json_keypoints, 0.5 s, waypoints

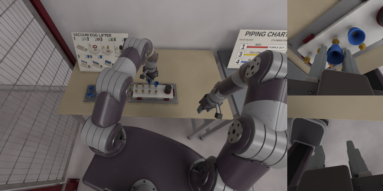R 421 -189 173, 0 0 -100, 53 -85 0, 44. L 540 183 128, -1 0 -100, -44 -90 0, 32. Base. Camera 6 24 893, 46 18 -87, 36 -93 0
{"right": {"points": [420.5, -188.9, 293.1, 403.7, -162.0, 173.1, 437.6, -216.1, 173.2]}, "left": {"points": [540.4, 182.6, 247.5, 528.2, 159.6, 127.6, 551.0, 205.9, 127.5]}, "base": [0.0, 0.0, 0.000]}

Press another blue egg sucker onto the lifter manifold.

{"right": {"points": [420.9, -188.8, 293.1, 403.9, -162.0, 173.0, 437.8, -216.0, 173.1]}, "left": {"points": [540.7, 182.8, 224.0, 530.5, 164.2, 104.0, 548.9, 201.6, 103.9]}, "base": [0.1, -0.1, 0.000]}
